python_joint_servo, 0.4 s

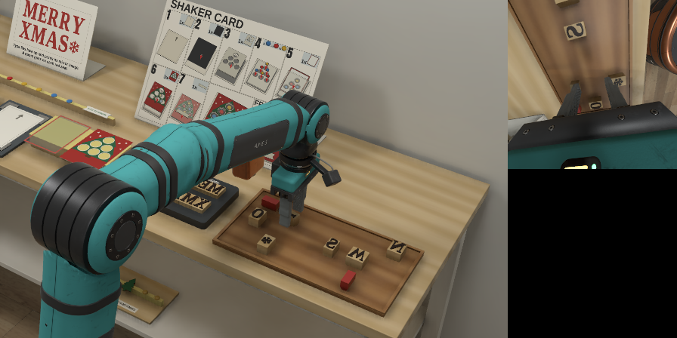R joints -2 8 100 1 72 -94, 725 27 874, 0 1 -100, -99 -11 0, 45. Camera -375 -634 1923, 66 46 -59, 59 -81 4
arm.servo_j([-0.037, 0.136, 1.741, 0.011, 1.260, -1.643])
arm.gripper.move(0.045)

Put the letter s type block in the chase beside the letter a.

arm.servo_j([0.086, 0.173, 1.723, 0.002, 1.239, -1.763])
